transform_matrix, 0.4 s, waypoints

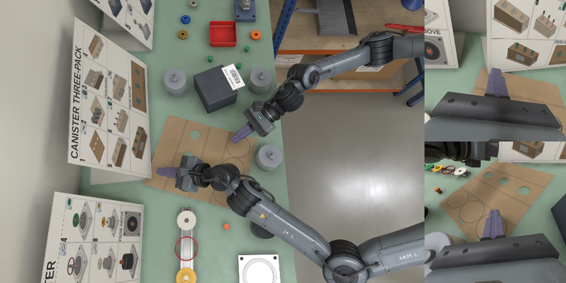R 620 215 42, 47 70 -53, 83 -56 0, 0. L 781 411 60, 86 20 -46, 22 -97 0, 0. Base. Camera 581 548 954, 11 -30 -95, -91 -40 3
right matrix: 0.297 0.829 0.474 0.620 0.439 -0.560 0.703 0.215 0.848 -0.001 -0.530 0.042; gripper: 0.000
left matrix: 0.453 0.225 0.862 0.781 0.102 -0.974 0.200 0.411 0.885 -0.003 -0.465 0.060; gripper: 0.000
base: 0.000 0.000 0.000

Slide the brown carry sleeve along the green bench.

right matrix: 0.297 0.829 0.474 0.619 0.439 -0.560 0.703 0.216 0.848 -0.001 -0.530 0.030
left matrix: 0.453 0.225 0.862 0.782 0.102 -0.974 0.200 0.411 0.885 -0.003 -0.465 0.059
